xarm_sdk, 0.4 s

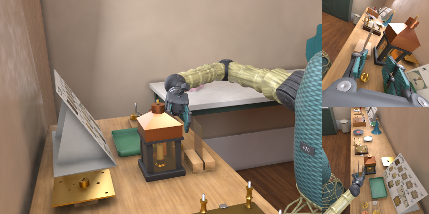R 535 -233 96, 24 89 -39, 97 -19 17, 50. Camera 846 747 462, -24 -93 -28, -97 26 -4
arm.set_servo_cartesian([535.4, -233.2, 96.3, 156.3, -65.1, 100.8])
arm.set_gripper_position(377)

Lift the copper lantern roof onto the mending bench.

arm.set_servo_cartesian([546.8, -218.2, 148.5, 134.5, -33.4, 136.8])
